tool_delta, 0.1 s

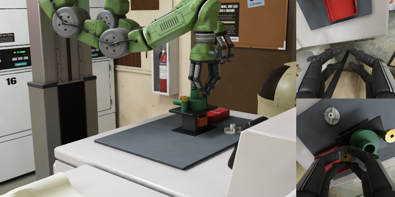R 173 253 1237, 0 100 0, -93 0 -37, 0, tips 19 -1 145, 18 5 145, -18 2 145, -18 -4 146. L 270 189 1471, 26 95 -16, -50 27 82, 16, tips 18 16 147, 18 -16 147, -18 -16 147, -18 16 147. Base. Camera 378, 0 22 98, 100 2 0

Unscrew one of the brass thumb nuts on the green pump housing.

R499500497500500501500t499503497i500492495m500493496r500509495 L500500500500500500501t500500500i500500500m500500500r500500500 B500500500
